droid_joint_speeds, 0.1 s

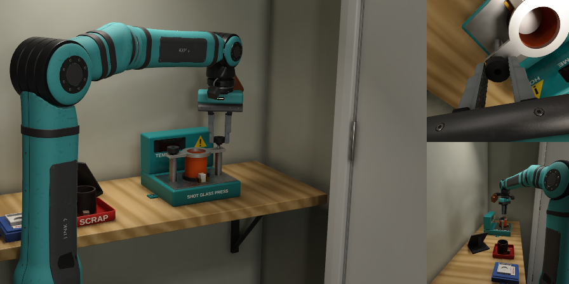R joints 16 -3 98 1 84 -36, 611 -156 142, 1 1 -100, -34 94 1, 28. Camera -1045 -707 573, 92 31 -25, 33 -94 2

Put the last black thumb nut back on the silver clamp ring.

[0.00, 0.00, 0.04, 0.00, -0.04, 0.00, 0.84]
